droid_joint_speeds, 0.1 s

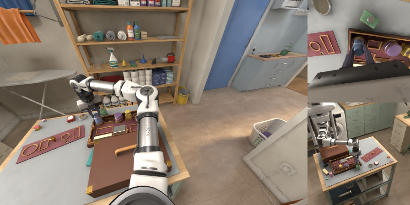R joints 20 102 -92 81 -78 90 39, 789 213 107, 0 0 -100, 36 -93 0, 28. Torso joints 616. Base. Camera 253 -22 569, 75 -20 -62, -26 -97 0

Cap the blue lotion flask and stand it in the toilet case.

[-0.01, -0.03, -0.03, 0.00, -0.02, -0.03, 0.01, 0.85, 0.000, 0.000, 0.000, 0.00]
